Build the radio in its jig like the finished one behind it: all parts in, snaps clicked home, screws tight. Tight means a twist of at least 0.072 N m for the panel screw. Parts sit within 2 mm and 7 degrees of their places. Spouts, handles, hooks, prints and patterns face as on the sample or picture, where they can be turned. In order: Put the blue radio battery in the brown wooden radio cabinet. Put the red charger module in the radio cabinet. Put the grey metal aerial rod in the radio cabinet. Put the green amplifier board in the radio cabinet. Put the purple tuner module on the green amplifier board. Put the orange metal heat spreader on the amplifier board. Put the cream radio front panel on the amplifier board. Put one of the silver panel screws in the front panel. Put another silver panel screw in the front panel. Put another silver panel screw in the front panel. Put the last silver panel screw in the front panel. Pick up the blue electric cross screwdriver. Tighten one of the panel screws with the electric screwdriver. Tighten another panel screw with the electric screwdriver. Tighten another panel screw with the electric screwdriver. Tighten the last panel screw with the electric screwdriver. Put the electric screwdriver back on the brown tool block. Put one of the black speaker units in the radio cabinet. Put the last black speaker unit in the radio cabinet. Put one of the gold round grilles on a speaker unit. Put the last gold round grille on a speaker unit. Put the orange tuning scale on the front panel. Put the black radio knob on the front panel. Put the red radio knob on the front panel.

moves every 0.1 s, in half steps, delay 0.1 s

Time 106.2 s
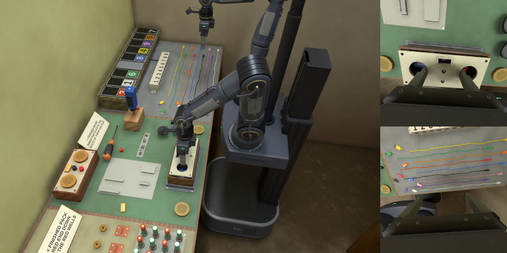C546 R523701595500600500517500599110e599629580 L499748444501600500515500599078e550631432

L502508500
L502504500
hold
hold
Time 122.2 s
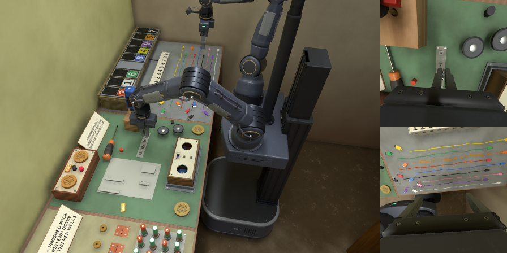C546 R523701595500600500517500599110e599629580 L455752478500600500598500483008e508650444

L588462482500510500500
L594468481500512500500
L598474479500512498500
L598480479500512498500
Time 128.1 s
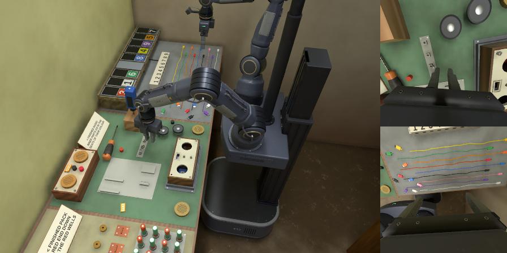C546 R523701595500600500517500599110e599629580 L458751468501600500591499459020e516645437

L470520501
L484516500
L494510499
L498506500
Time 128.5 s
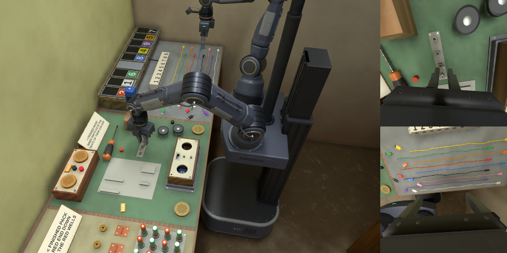C546 R523701595500600500517500599110e599629580 L452755468500600500591500459020e508651438

L500502500
hold
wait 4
L504506500
L504514500
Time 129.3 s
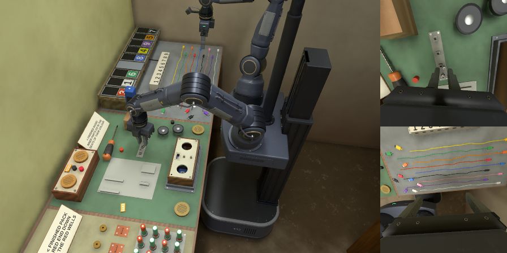C546 R523701595500600500517500599110e599629580 L452756468500600500591500459020e508652438

L504518500
L504520500
L502518500
L502512498
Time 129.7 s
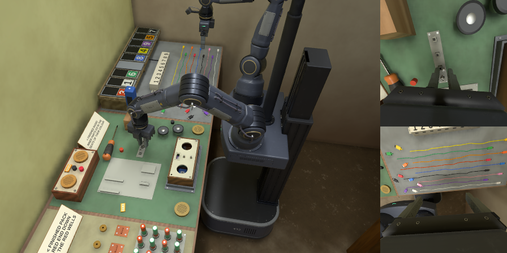C546 R523701595500600500517500599110e599629580 L452760468500600500591500460020e506653439

hold
L502502500
hold
hold
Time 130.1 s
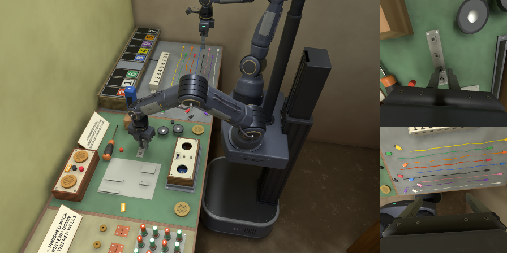C546 R523701595500600500517500599110e599629580 L452762468500600500591500460020e506654439

hold
hold
hold
hold
hold
L502500500500500500480
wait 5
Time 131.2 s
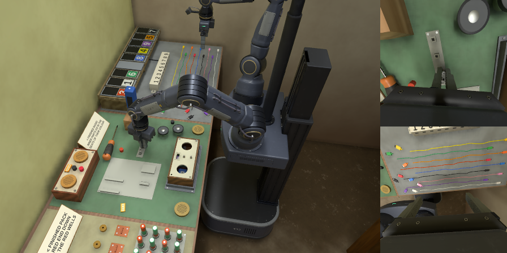C546 R523701595500600500517500599110e599629580 L452762468500600500591500459008e506654439

L502488498
L502472498
L509456493
L524446480
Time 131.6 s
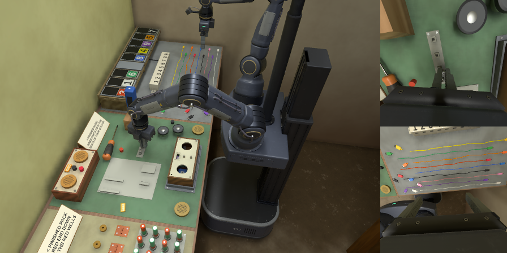C546 R523701595500600500517500599110e599629580 L452758468500600500591500459008e508651438

L544448460
L564454442
L575462429
L579470427
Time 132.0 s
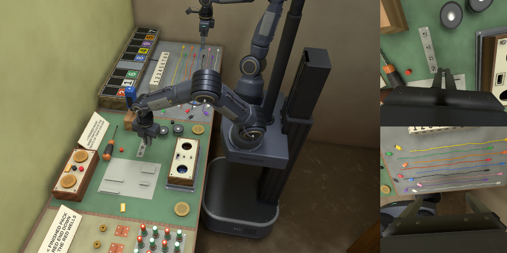C546 R523701595500600500517500599110e599629580 L461749460500600500591500459008e519644433

L581478425
L579482427
L579486425
L581488425
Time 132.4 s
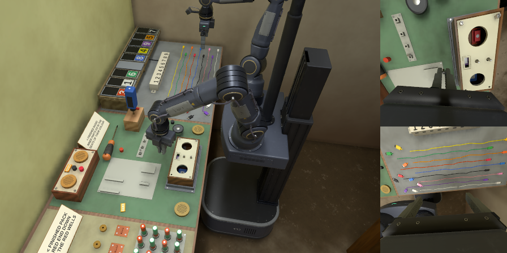C546 R523701595500600500517500599110e599629580 L477744444500600500591500459008e537637428

L581492425
L583496426
L573498433
L557502447
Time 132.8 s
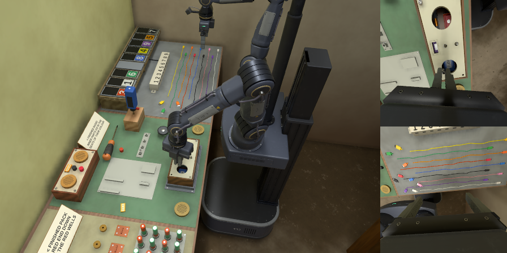C546 R523701595500600500517500599110e599629580 L495742428500600500591500459008e554632428

L542504462
L526506476
L513506487
L507506495
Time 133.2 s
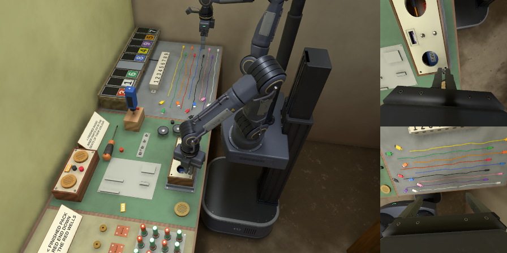C546 R523701595500600500517500599110e599629580 L504743419500600500591500459008e560630430

hold
hold
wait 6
L502502500
L502504500
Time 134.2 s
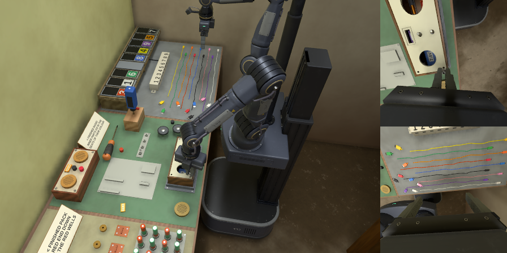C546 R523701595500600500517500599110e599629580 L505744419500600500591500460008e560630429

L502506498
L502508498
L502510500
L500510502
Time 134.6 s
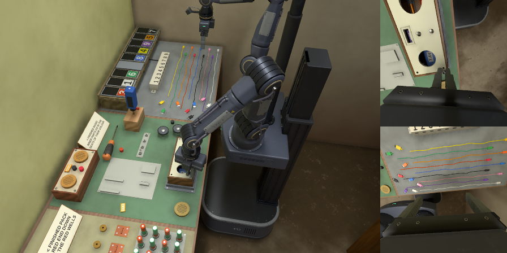C546 R523701595500600500517500599110e599629580 L505746418500600500591500459008e558631429

L500510500
L502510500
L502508500
L502506500
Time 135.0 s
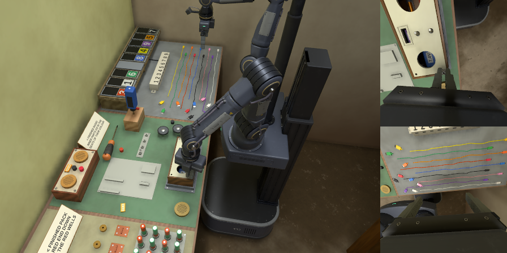C546 R523701595500600500517500599110e599629580 L505748419500600500591500460008e556631428

hold
hold
hold
L502500500500500500512
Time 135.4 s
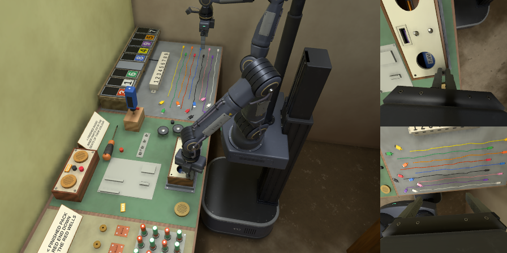C546 R523701595500600500517500599110e599629580 L505749418500600500591500460008e556631428

hold
hold
hold
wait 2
L500492500
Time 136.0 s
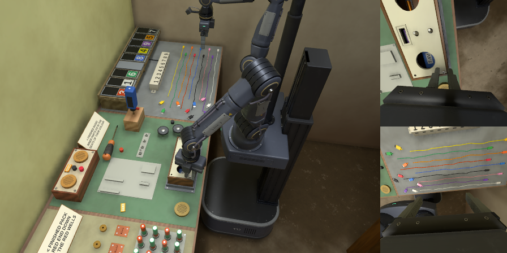C546 R523701595500600500517500599110e599629580 L505749418500600500591500460020e556631428

L500478500
L491468507
L478466520
L456474536
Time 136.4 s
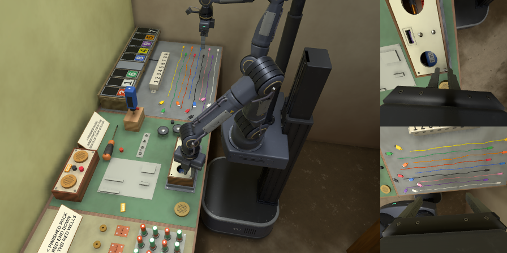C546 R523701595500600500517500599110e599629580 L503743420500600500591500460020e558631429

L433486552
L418498564
L413506568
L413510568
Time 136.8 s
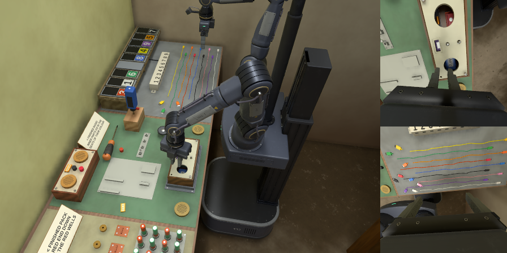C546 R523701595500600500517500599110e599629580 L486742433501600500591500460020e546634427

L415514568
L415518568
L417520566e415538510
L417524566
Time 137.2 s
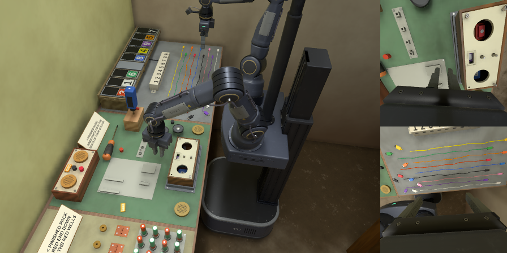C546 R523701595500600500517500599110e599629580 L470745446501600500591499459020e532639428

L420528563
L428530555
L443528545
L461524530
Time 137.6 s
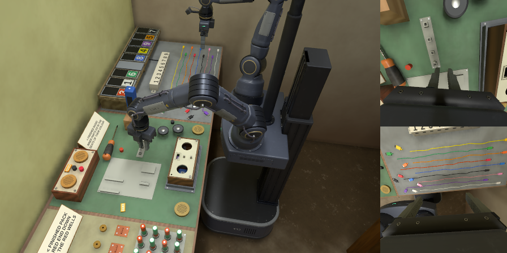C546 R523701595500600500517500599110e599629580 L453752459501600500591499459020e514648432

L478518516
L491512507
L498508502
hold
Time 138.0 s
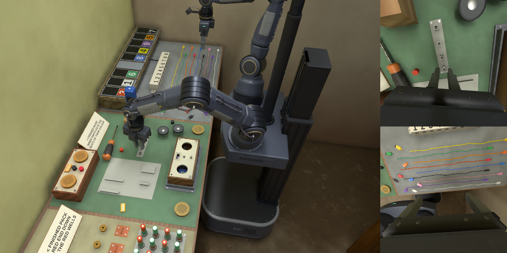C546 R523701595500600500517500599110e599629580 L449756462500600500591500460020e508653436

hold
hold
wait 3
L504506500
L504514500
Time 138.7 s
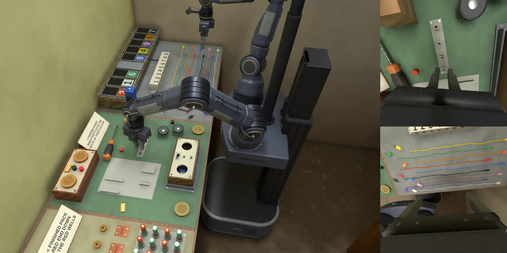C546 R523701595500600500517500599110e599629580 L449756462500600500591500459020e508653435

L504518500
L502520500
L502516500
L500510500
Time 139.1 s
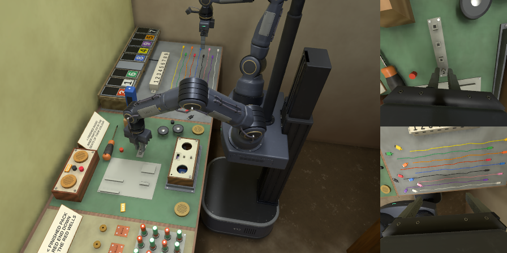C546 R523701595500600500517500599110e599629580 L449760462500600500591500459020e506655436

L500506500
hold
hold
L502500500
hold
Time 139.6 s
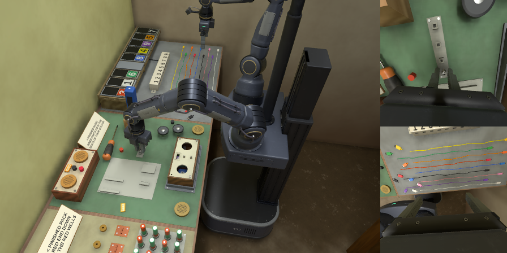C546 R523701595500600500517500599110e599629580 L449762462500600500591500459020e505655436

hold
L502498498
hold
hold
hold
L502498500500500500480
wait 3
